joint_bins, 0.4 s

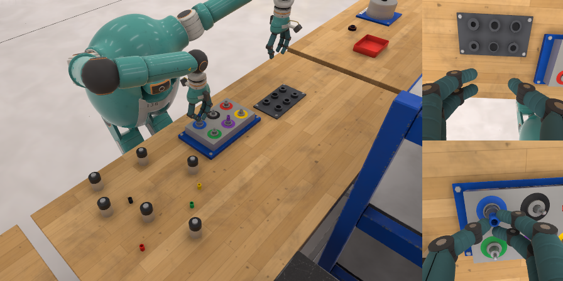R joints 135 49 -93 114 115 -71 -4, 381 -5 955, -6 7 -100, -3 100 7, 3, tips 0 -10 144, 12 13 146, -12 6 144. L joints 127 101 -80 108 -67 104 -51, 419 375 1071, -1 0 -100, 3 -100 0, 40, tips 0 29 145, 12 -28 147, -12 -27 146. Torso joints 408. Base. Camera 1052 -603 1700, -52 50 -70, 71 71 -2

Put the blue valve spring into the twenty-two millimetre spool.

126 127 127 129 125 130 129 0 128 128 128 128 128 128 128 128 128 128 128 128 128 128 128 128 81 128 128 128 128 128 128 128 128 128 128 128 128 128
